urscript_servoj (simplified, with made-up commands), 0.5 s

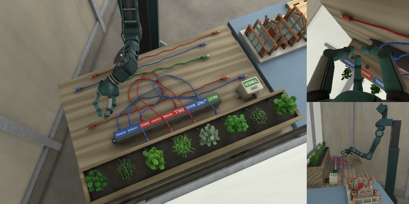R joints -4 14 102 -56 -72 -63, 631 -84 86, 83 -16 -53, 13 99 -9, 18, tips 0 -17 153, 15 9 153, -15 9 153. Torso joints 586. Base. Camera 938 197 1057, -36 -6 -93, -6 100 -4
servoj([-0.0629, 0.2490, 1.7760, -0.9773, -1.2650, -1.1011])
rq_move(224)
set_thumb([0.000, -0.017, 0.153])
set_index([0.015, 0.009, 0.153])
set_middle([-0.015, 0.009, 0.153])
set_torso([0.586])
set_base([0.000, 0.000, 0.0000])

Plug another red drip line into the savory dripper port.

servoj([-0.1783, 0.4873, 1.3512, -1.3571, -1.3385, -1.5698])
set_index([0.015, 0.008, 0.153])
set_base([0.000, 0.000, 0.0002])
